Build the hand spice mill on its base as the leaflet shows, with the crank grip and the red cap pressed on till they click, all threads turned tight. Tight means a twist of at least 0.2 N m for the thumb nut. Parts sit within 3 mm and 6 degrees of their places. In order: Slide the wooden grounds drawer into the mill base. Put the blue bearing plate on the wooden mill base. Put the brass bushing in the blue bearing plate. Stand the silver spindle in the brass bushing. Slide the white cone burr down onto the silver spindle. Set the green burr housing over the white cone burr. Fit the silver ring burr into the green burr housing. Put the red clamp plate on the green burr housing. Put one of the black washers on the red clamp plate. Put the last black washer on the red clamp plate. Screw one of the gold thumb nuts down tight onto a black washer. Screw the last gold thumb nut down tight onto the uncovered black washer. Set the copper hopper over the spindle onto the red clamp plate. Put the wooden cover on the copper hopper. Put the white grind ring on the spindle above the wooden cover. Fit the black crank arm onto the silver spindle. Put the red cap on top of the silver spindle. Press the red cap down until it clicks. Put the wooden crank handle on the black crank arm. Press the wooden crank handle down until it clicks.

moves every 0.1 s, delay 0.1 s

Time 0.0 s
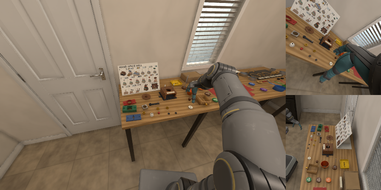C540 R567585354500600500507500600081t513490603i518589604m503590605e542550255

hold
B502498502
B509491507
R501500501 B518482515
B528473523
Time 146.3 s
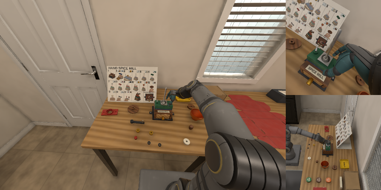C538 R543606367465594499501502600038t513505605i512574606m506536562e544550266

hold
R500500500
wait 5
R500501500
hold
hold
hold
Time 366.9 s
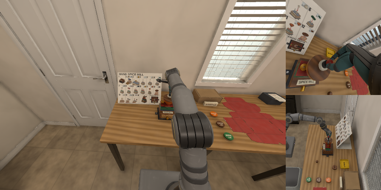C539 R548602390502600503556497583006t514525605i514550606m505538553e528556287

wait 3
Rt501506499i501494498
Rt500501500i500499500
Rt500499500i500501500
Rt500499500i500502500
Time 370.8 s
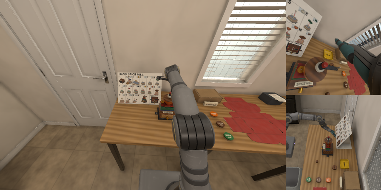C539 R548596390505600506557492582025t547587563i522620582m504629586e528555286

R503529506514510489500
R503534507516512487500t501500500e470507499
R502537507517512485500e460514503
R501535507517512485500
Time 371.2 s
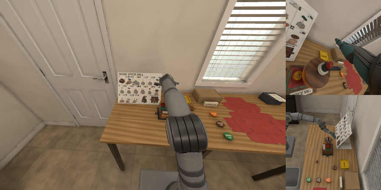C539 R549605392517597518564475573025t547587563i522621581m503629586e523556285

R501531505515510486500
R500524503512508489500t499501500
R501515501508505493500
hold
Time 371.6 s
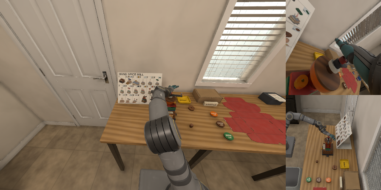C539 R550614394533590529566456561025t547587562i522621581m503629586e510562287

hold
hold
hold
hold
hold
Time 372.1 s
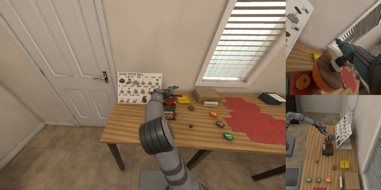C539 R550615394535588531566453559025t547587562i522621581m503629586e507564287

hold
R501502500
R500504501
R500505501
R501506501
R501505500
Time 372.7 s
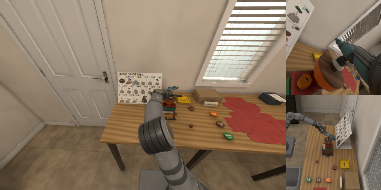C539 R550616394535588531566453559025t547587562i522621581m503629586e506565287

R501506500500501500500
R501506500
R501508500
R501509500
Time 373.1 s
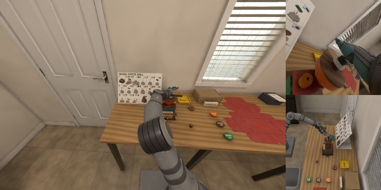C539 R550617394535588531566453558025t547587562i522621581m503629586e506565288

R501510501
R501512501
R502513502
R502514502
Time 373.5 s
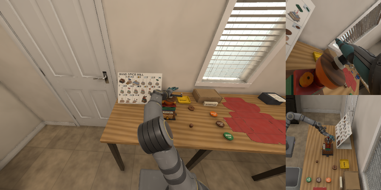C539 R550617394535588531566453558025t547587562i522621581m503629586e506565289

R502501502
R502501502500500500500
hold
hold
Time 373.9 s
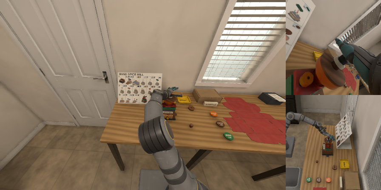C539 R550617394535589530567454559025t547587562i522621581m503629586e506565288

hold
hold
R504493498500501501500
R509484493498503503500
R518473484496508506500
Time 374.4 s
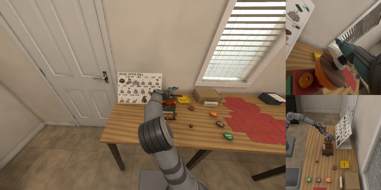C539 R550617394535588530567453558025t547587562i522621581m503629586e506565288

R526466474494512509500
R531463467493515511500
R532465464492516512500
R528470468493514511500
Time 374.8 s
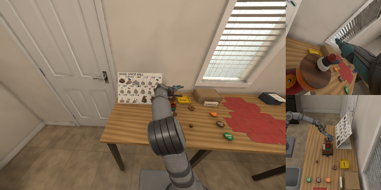C539 R556608387531592523575461553025t547587562i522621581m503629586e513559284

R522476475494511509500
R515485484
hold
hold
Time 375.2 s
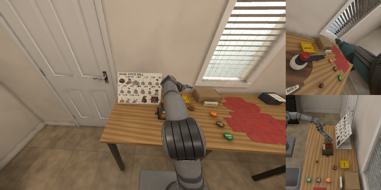C539 R563600378524596514585473545025t547587562i522621581m503629586e520555280

hold
hold
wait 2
Rt503498501i500499502
Rt516484510i499492509m501494505
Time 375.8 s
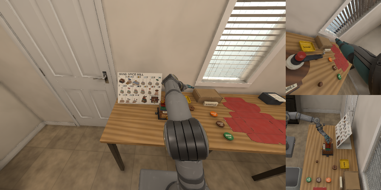C539 R564600378523596513586474544025t547587562i522621581m503629586e521554280

Rt518460525i499485514m501482513
Rt500436537i498477517m502473516
Rt464424533i499478514m501469513
Rt451438518i499484509m501478507
